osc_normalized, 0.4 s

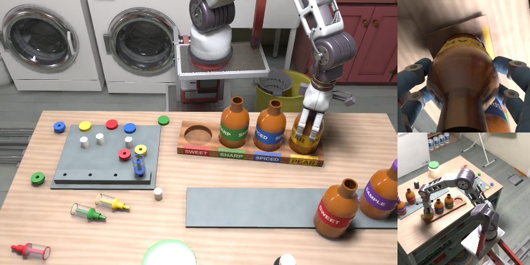R 762 235 115, 0 0 -100, 89 -46 0, 69, tips 19 -44 146, 18 41 146, -18 42 147, -18 -43 146. Base. Camera 1468 -141 862, -68 6 -73, 8 100 1

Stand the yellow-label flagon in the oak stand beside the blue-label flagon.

[0.001, 0.000, -0.006, 0.000, 0.000, 0.000, -0.17, 0.003, -0.162, 0.024, 0.000, 0.238, 0.057, 0.000, 0.239, 0.061, 0.000, -0.263, 0.062, 0.000, 0.000, 0.000]
